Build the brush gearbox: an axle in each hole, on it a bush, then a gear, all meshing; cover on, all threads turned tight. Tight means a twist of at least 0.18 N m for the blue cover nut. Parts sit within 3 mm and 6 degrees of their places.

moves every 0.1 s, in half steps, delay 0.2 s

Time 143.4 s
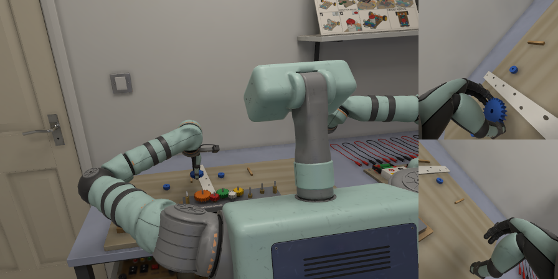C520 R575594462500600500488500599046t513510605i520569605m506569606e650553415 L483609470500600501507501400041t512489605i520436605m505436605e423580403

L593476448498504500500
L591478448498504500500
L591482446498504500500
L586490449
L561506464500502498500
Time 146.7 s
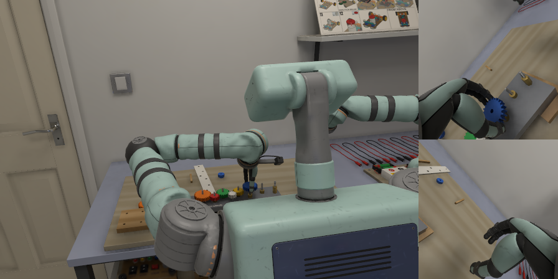C520 R575594461500600500488500599046t513510605i520569605m506569606e650552415 L524611446500600500502500400040t513488604i520436605m505436605e449568421

L499522496t500497500i500502500m500501500
L499522496t499501500i500499500m500499500
L498510498t500501500m500499500
Lt500502500i500498500m500498500
L498498498t500502500i500498500m500497500
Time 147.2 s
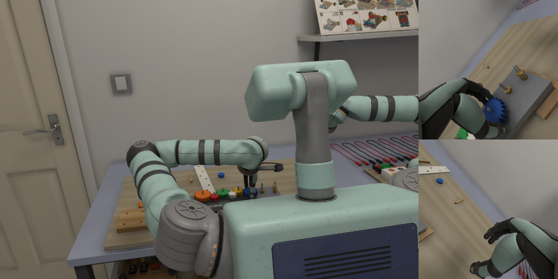C520 R575594461500600500488500599046t513510605i520569605m506569606e650553415 L524616446500600500502500400043t513490604i520435605m505434605e449571422

L498494498t500506500i500493500m500494500
L498476498i500492500m500493500e500496502
L492458498500502500500t500501500i500497500m500498500
L467440503500514500500t500504500i500495500m500495500
L440432506500526500500t500505500i500495500m500494500
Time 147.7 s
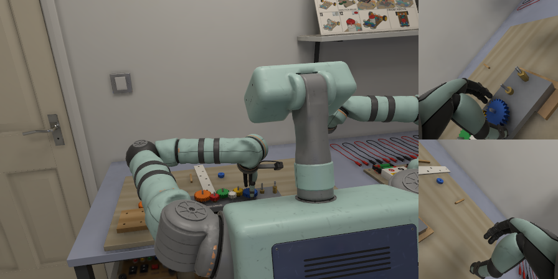C520 R575594461500600500488500599046t513510605i520569605m506569606e650553415 L523613446500600500502500400055t513495604i520427606m505428605e449571422

L413456506500532500500
L398482509500532500500e400552430
L391498514500532500500t500501500
L391504514500532502500
L393506512502532502500
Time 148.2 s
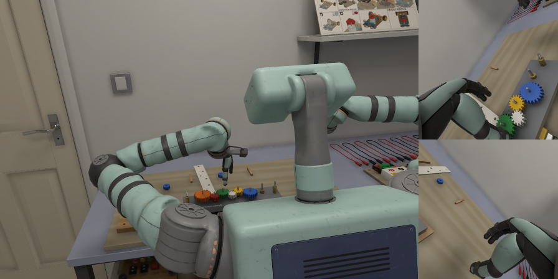C520 R575593461500600500488500599046t513510605i520569605m506569606e650553415 L503602448501600500477500403065t513500604i520422606m505422605e429574409

L396506511502532502500
L393506512500534502500e459520424
L393506512500534502500e470516437
L393506512500532502500e478512448
L393508512500532502500
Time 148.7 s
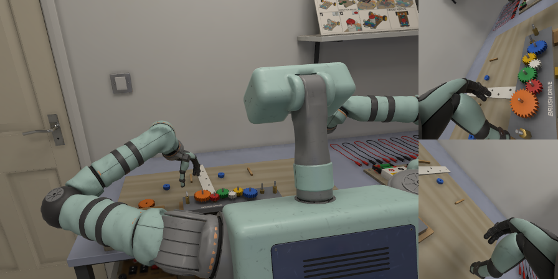C520 R575593461500600500488500599046t513510605i520569605m506569606e650553415 L473604452500600500448500415066t513500604i520422606m505422605e411582384

L395512513502534502500
L399522511502534502500
L414544509500532502500
L433566506500530502500
L462564504500522502500
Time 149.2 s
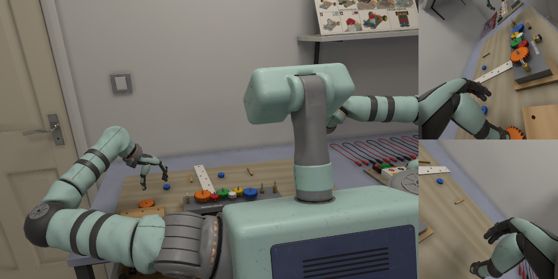C520 R575593461500600500488500599046t513510605i520569605m506569606e650553415 L444609455501600501424501434066t513500604i520422606m505422605e407585373

L487548501500514502500
L498524498
L503506496
hold
hold
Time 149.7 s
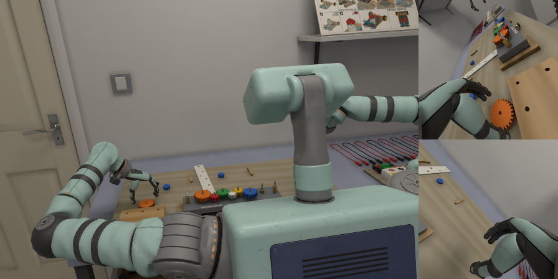C520 R575594461500600500488500599046t513510605i520569605m506569606e650553415 L436622456501600500416501446066t513500604i520422606m505422605e408593374

hold
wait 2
L504496499
hold
hold
L501496496
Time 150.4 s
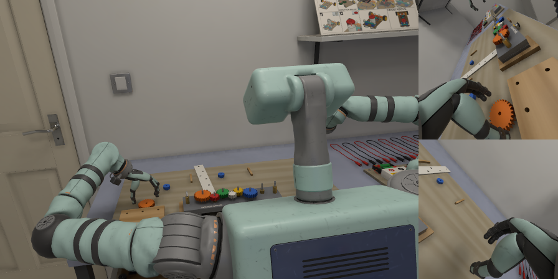C520 R575594461500600500488500599046t513510605i520569605m506569606e650553415 L437622456500600500416500446066t513500604i520422606m505422605e408593375

hold
L500502498
L500514498
L502522498t500495500i500504500m500505500
L502524498
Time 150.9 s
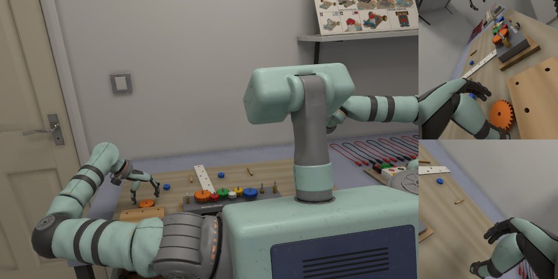C520 R575593461500600500488500599046t513510605i520569605m506569606e650553415 L437623456500600500416500446066t513500604i520422606m505422605e408593374

L500518498t500495500i500504500m500505500
Lt500495500i500504500m500505500
Lt500495500i500504500m500505500
Lt500495500i500504500m500505500
Lt500501500i500505500m500501500
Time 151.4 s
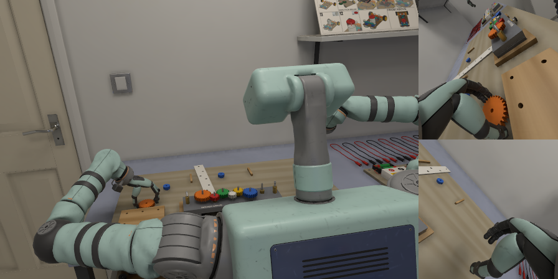C520 R575594461500600500488500599046t513510605i520569605m506569606e650553415 L437628456500600500416500446053t513494604i520428606m505428605e408596374

Lt500499500i499500500
Lt500494500i499501500m500502500
Lt500489500i499502500m500505499
L502486498t500487499i500505500m500506499
L504466499500498502500t500489499
L519444498500490502500i500506500m500507499
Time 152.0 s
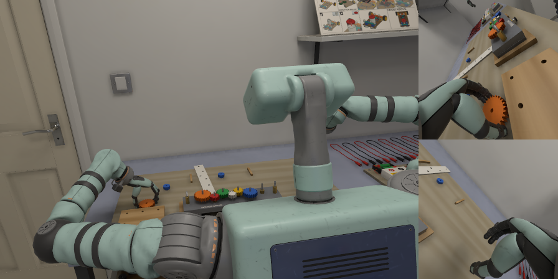C520 R575594461500600500488500599046t513510605i520569605m506569606e650553415 L437628456500600500416500446050t513492605i520430606m505430606e408596374

L546426497500480500500
L573430495500472498500
L593452495500468500500
L605470496500468500500
L609478496500468498500
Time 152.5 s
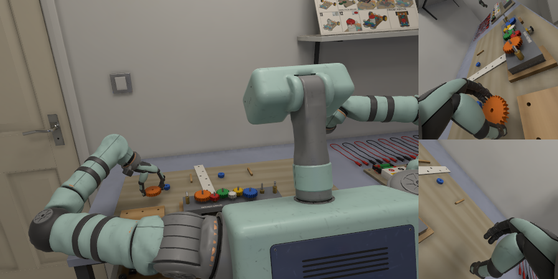C520 R575593461500600500488500599046t513510605i520569605m506569606e650553415 L446614456500600500424500435049t513492604i520431606m505431605e408588375

L609480496502468498500
L611482497502468498500e533502568
L611482497500468498500e542502580
L611482497500468498500
L609482496500468498500
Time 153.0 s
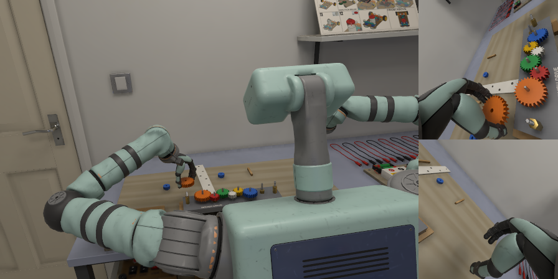C520 R575593461500600500488500599046t513510605i520569605m506569606e650553415 L475609456499600500447499415049t513492604i520431606m505431605e412585387

L609480496500468498500
L609482494500468498500
L609482494500468498500
L609484494500468498500t501489499m500506499
L609490496500468498500e614458559
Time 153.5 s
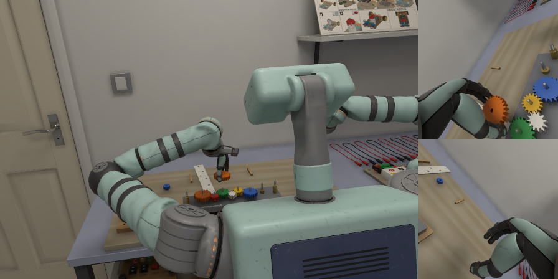C520 R575594461500600500488500599046t513510605i520569605m506569606e650553415 L505605456499600500475500403049t513492604i520431606m505431605e430577411

L589502496502476498500e596474541
L552518497502486498500e557500522
L521520496
L505510497
hold
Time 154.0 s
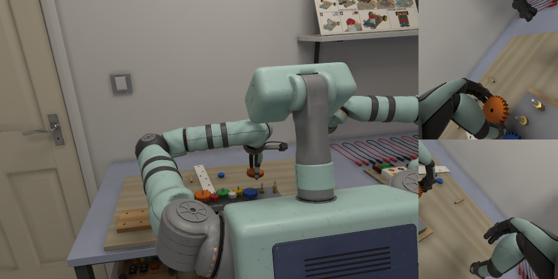C520 R575594461500600500488500599046t513510605i520569605m506569606e650553415 L530605456499600500499500400049t513492604i520431606m505431605e456568424

hold
hold
hold
hold
L495496497
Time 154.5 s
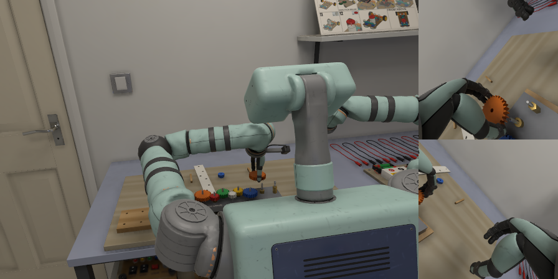C520 R575594461500600500488500599046t513510605i520569605m506569606e650553415 L531607456500600500499500400049t513492604i520431606m505431605e457569425

hold
hold
hold
L505500487
L511504478
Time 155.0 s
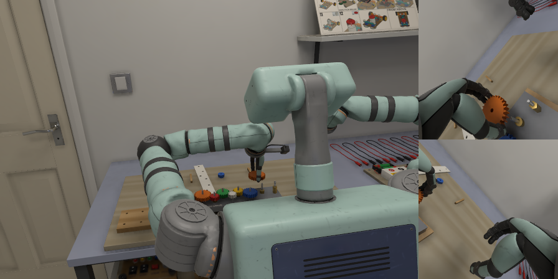C520 R575594461500600500488500599046t513510605i520569605m506569606e650553415 L531607456500600500499500400049t513492604i520431606m505431605e456569425

L516504475
L513504476
L507506485
L502504492
L498506498498500500500
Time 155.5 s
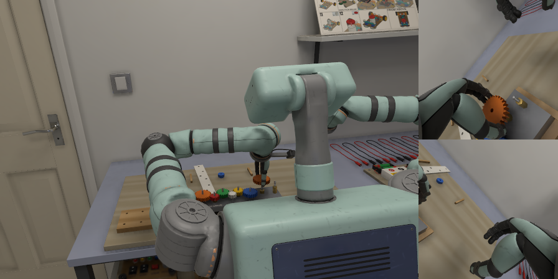C520 R575594461500600500488500599046t513510605i520569605m506569606e650553415 L534608451500600501499501400049t513492604i520431606m505431605e459567425

L498508498
L498504498
hold
hold
L498508498
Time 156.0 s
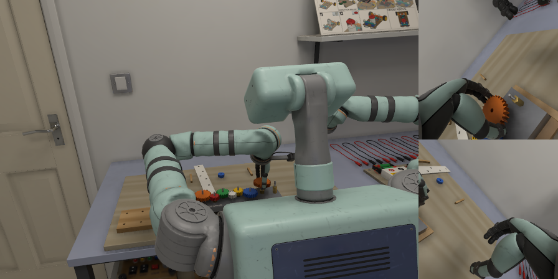C520 R575594461500600500488500599046t513510605i520569605m506569606e650553415 L534611451500600500499500400049t513492604i520431606m505431605e459569426

L498518498t501491499i499504499m500504499
L498522498t500497500i500501500m500501500
L498520498t500501500i500499500m500499500
L498512498t500501500i500499500m500499500
Lt500502500i500498500m500498500
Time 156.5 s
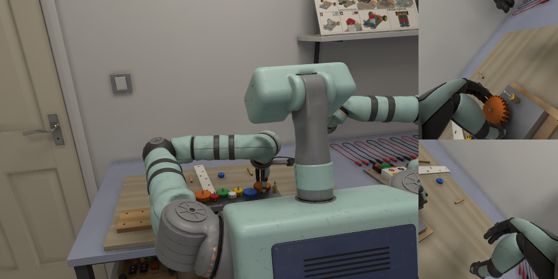C520 R575594461500600500488500599046t513510605i520569605m506569606e650553415 L534615451500600500499500400050t513492604i520430606m505430605e459571426

Lt500502500i500497500m500497500
L498494498t500506500i500494500m500494500
L496476497502502500500t500506500i500494500m500493500
L494458501502506500500m500495500e493490496
L486452507500518500500t500502500e475506493
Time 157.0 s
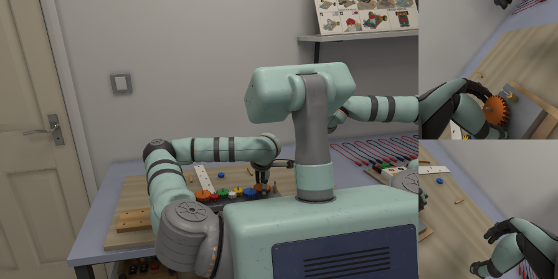C520 R575594461500600500488500599046t513510605i520569605m506569606e650553415 L534616451500600500499500400060t513497604i521425606m506425606e459572426

L476454515500530500500
L462468527500536498500
L454486535500536498500
L451502537502538500500
L452512535502538500500
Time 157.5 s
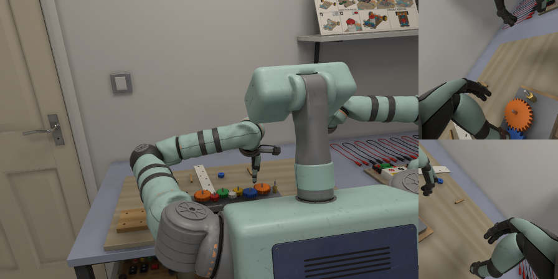C520 R575594461500600500488500599046t513510605i520569605m506569606e650553415 L528605456500600500476500403066t513500604i521422606m506422605e450574423

L452516535502538498500
L454518535500538498500
L454520535500538500500
L454518535502538500500
L454518533502536500500e490540488
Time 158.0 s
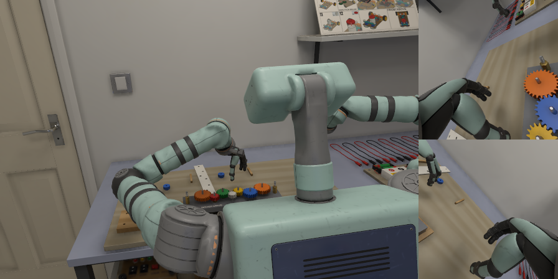C520 R575594461500600500488500599046t513510605i520569605m506569606e650553415 L515610466502600500443501418066t513500604i521422606m506421605e438588416

L454518533502536500500
L454518535502538500500
L454518535502538500500
L454520533502538500500
L456520534502538500500
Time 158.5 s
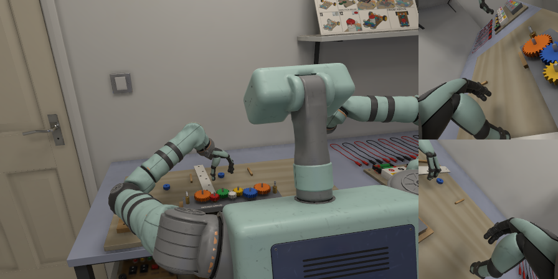C520 R575594461500600500488500599046t513510605i520569605m506569606e650553415 L502615476502600500418502443066t513500604i521422606m506421605e435597413

L456522534502538500500
L458524532502536500500
L468526524502526500500
L478526516502516500500
L486514507502508502500
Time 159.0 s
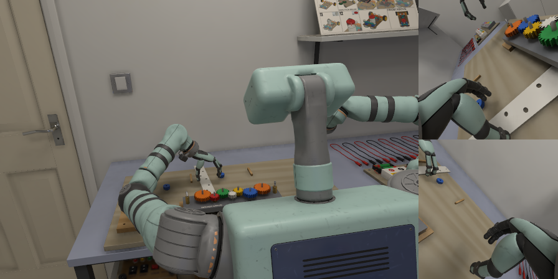C520 R575594461500600500488500599046t513510605i520569605m506569606e650553415 L490623486504600500403503474066t513500604i521422606m506421605e441599416

L496502499
hold
hold
hold
hold
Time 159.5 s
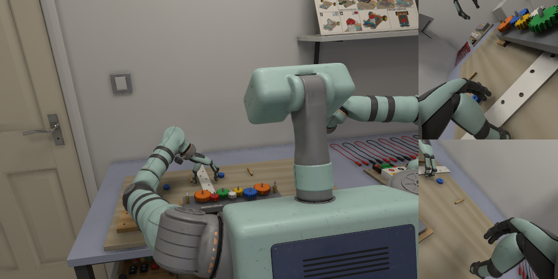C520 R575594461500600500488500599046t513510605i520569605m506569606e650553415 L487626487503600501402503479066t513500604i521422606m506421605e443600417

L500496498
hold
L500496498
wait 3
Lt500501500i499498500m499505499
Lt500504500i497494500m499520493
Lt500508500i494491499m499537475
Lt500509499i494492498m500535462
Lm501520466
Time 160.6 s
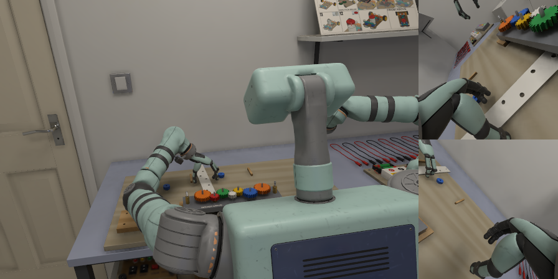C520 R575594461500600500488500599046t513510605i520569605m506569606e650553415 L488626488503600501402503479064t513503604i519417606m505435601e443600417

hold
Li499497499
hold
Lt500498501i499503501m500500499
L500496498500502500500t500492501i499510497
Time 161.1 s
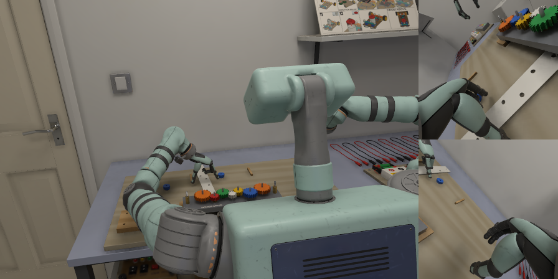C520 R575594461500600500488500599046t513510605i520569605m506569606e650553415 L488626488503600501402503479060t513510603i513413605m505463563e443600417

Lt500490498i500512495
Lt500488494i500511488
Li500506490
hold
Lt497502492i500502496
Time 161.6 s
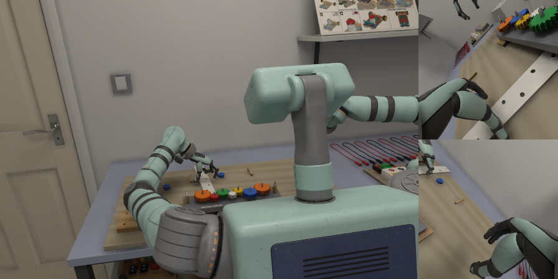C520 R575594461500600500488500599046t513510605i520569605m506569606e650553415 L488626488502600500402503480039t513496603i513428597m505463563e444600418

hold
L501500496t499502489
L501510496t499499493
L502522498t499500500i500502500
L502526498500498500500t500495501i501506499m500500498
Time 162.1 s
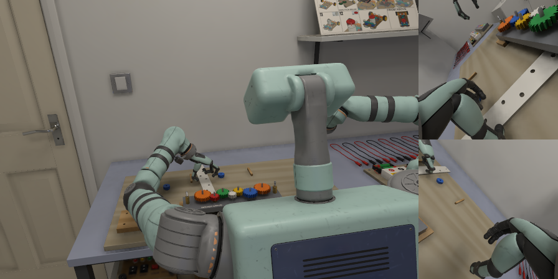C520 R575594461500600500488500599046t513510605i520569605m506569606e650553415 L488626488502600500402503480034t513493595i513431591m505463563e444600418

L500526498t500496497i500505500m500501500
L498514498t500498496i500505500
L500510498t500497497i500504501m500500501
Lt501496499i500505500
Lt501495500i500499500
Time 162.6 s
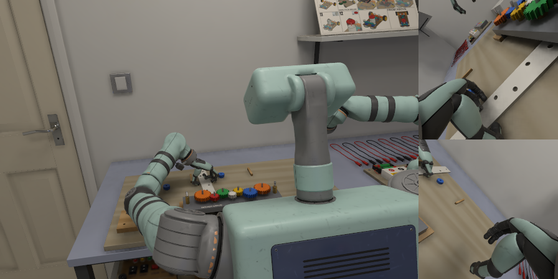C520 R575593461500600500488500599046t513510605i520569605m506569606e650553415 L487632488502600500402502479028t512490591i513437591m505464562e444603417

Lt501494500i500498500
Lt500497500i500503499
Lt500493499i501509498m500500497
Lt501490498i502513496
Lt501489498
Lm500500497
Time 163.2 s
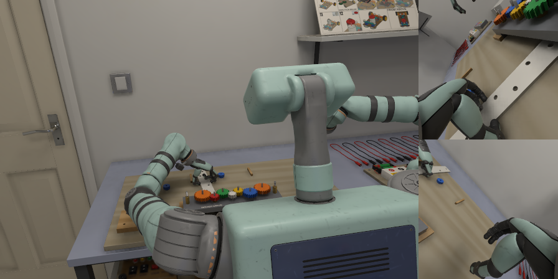C520 R575594461500600500488500599046t513510605i520569605m506569606e650553415 L487632488502600500402502479023t513487590i514439591m505463561e444603417

L502496500496500497500
L503490507493502496500m500500497
L502488519492502498500m500500497
L501484527494500499500
L500478529
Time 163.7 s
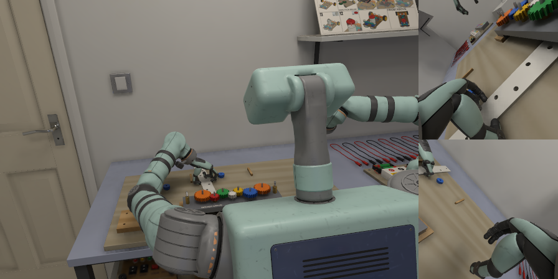C520 R575594462500600500488500599046t513510605i520569605m506569606e650553415 L488631489504600497402503480023t514486591i514439591m505463557e446602418

L498474528t500489497i502512496m500500498
L499470522
L499464514
L499456504502494500500m500499499
L502450492502488500500
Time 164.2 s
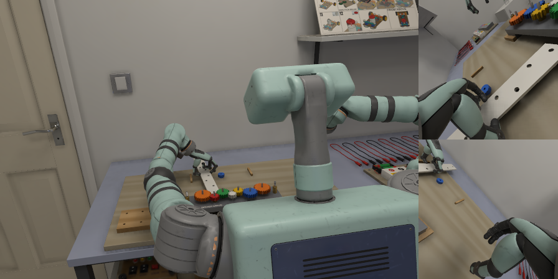C520 R575594461500600500488500599046t513510605i520569605m506569606e650553415 L488626497505600494402503480023t513486591i514439592m505463554e457593425

L506452481500476500500
L510460473500468500500
L511468466500464500500
L514474462500462500500
L516478461500464498500
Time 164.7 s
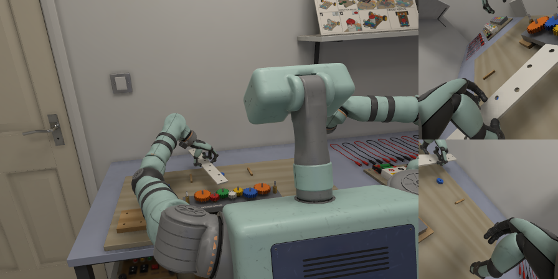C520 R575594461500600500488500599046t513510605i520569605m506569606e650553415 L489614494504600496408502460023t513486591i514439592m505462553e449591422

L516482461500464498500
L517484459498464498500
L519484459498464498500
L519486459500464500500
L517486459500464500500
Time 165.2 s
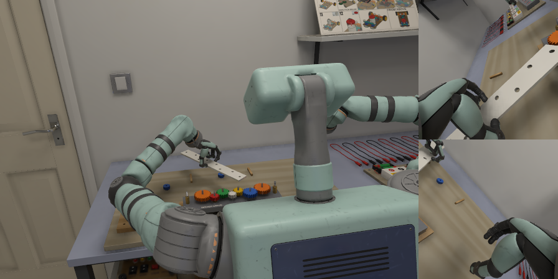C520 R575594461500600500488500599046t513510605i520569605m506569606e650553415 L494610484506600498428503431023t513486591i514439592m505462553e436593414

L517488459498462500500
L519488459498462498500
L519486459500464498500
L517486459498464500500
L517486459498464500500
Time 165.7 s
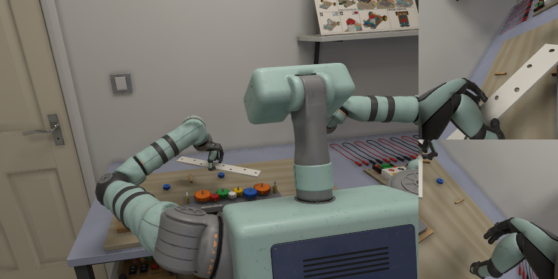C520 R575594461500600500488500599046t513510605i520569605m506569606e650553415 L499607473507600501456504410023t513486591i514439592m505462553e430588410

L519488459500464500500
L519488459500462500500
L519490459498462500500
L519494459498464500500
L518498461500466500500
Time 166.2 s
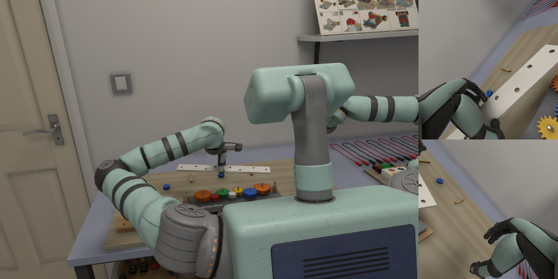C520 R575594461500600500488500599046t513510605i520569605m506569606e650553415 L504605463506600503490504401023t513486591i514439592m505462553e431579411

L515508468500476500500
L508518479
L504514489498498498500
hold
hold
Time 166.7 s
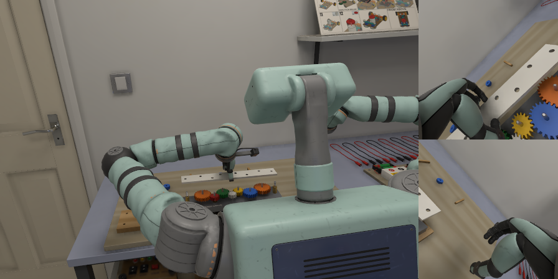C520 R575594461500600500488500599046t513510605i520569605m506569606e650553415 L508608455505600504511504401023t513486591i514439592m505462553e435571414

hold
L501496488498500500500
L501496476496500497500
L501498467496500497500
L501498465496500497500
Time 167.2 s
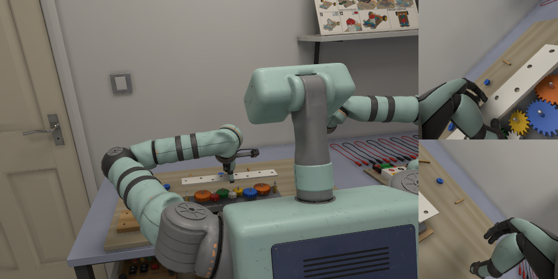C520 R575594461500600500488500599046t513510605i520569605m506569606e650553415 L509608454506600503511502401023t513486591i514439592m505462553e435572414

L502504470
L503508478
L501506488
L499500494
hold
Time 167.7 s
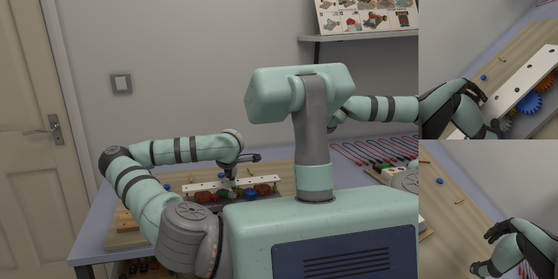C520 R575594461500600500488500599046t513510605i520569605m506569606e650553415 L509610446508600501511500401023t513486591i514439592m505462553e434570413

hold
L500498498
L500500500502500500500
L500504500
L500506498
L501506496e499522504
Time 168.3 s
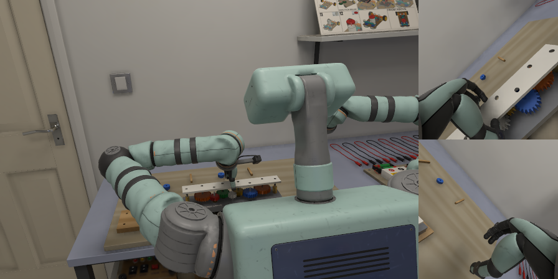C520 R575594461500600500488500599046t513510605i520569605m506569606e650553415 L509611447508600502511501401023t513486591i514439592m505462553e434570413

L501504496e497522504
L498504498e498510500
L498506498
hold
hold
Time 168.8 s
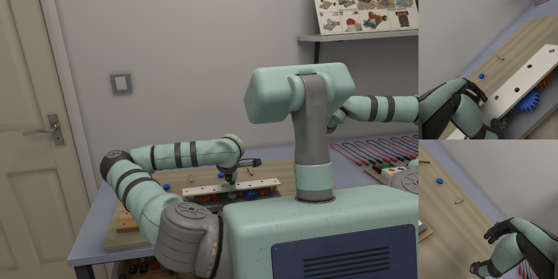C520 R575593461500600500488500599046t513510605i520569605m506569606e650553415 L509613447508600502511501401023t513486591i514439592m505462553e434573413

hold
L500500500502500498500
L500506498t500492497i501509497
L498508498t500497499i500503499
L498506498t500501500i500499500
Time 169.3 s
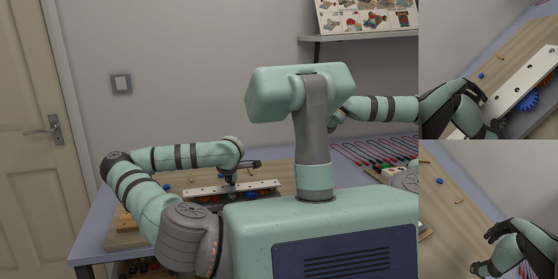C520 R575594461500600500488500599046t513510605i520569605m506569606e650553415 L509614447508600502511501401023t513486591i514439592m505462553e434574413

L500502498t500502500i500499500
L500500498t499503500i500498500
Lt499503500i500497500
L498496498t499505501i499493500m500500501
L496480499t500504501i499493500m500501505
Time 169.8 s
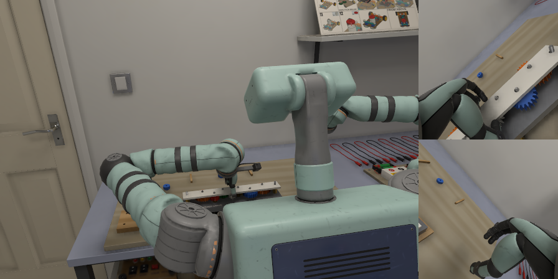C520 R575594461500600500488500599046t513510605i520569605m506569606e650553415 L509616447508600503511502401026t513488591i514437592m505462553e434576413

L491466502t499501500i499496500m500500505
L463468521500492502500m500500505
L434480539498484502500t500499499m500500505
L418494548498480502500m500501504
L416504550499480504500
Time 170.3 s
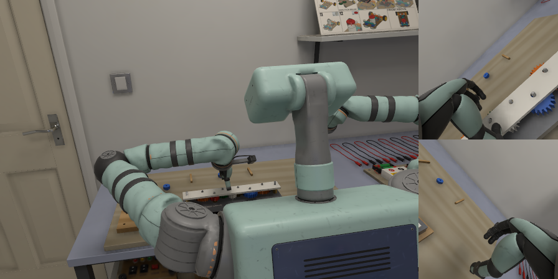C520 R575594461500600500488500599046t513510605i520569605m506569606e650553415 L504611450508600502515501401032t512491592i513430592m505463559e432573411

L416508550499480504500
L416508550499480504500
L416510550499480504500
L416510550501480506500
L418510550501480506500
